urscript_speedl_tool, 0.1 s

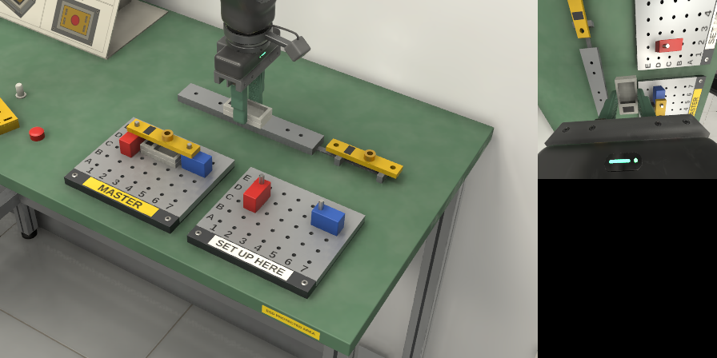R -15 832 1056, 0 100 0, -52 0 -86, 33. Base. Camera 1836, 1 68 73, 100 -2 0

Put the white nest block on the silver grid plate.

speedl(in_tool([0.199, 0.126, 0.003, 0.00, 0.00, 0.00]), a=5)
rq_move(202)
set_base([0.000, 0.000, 0.00])
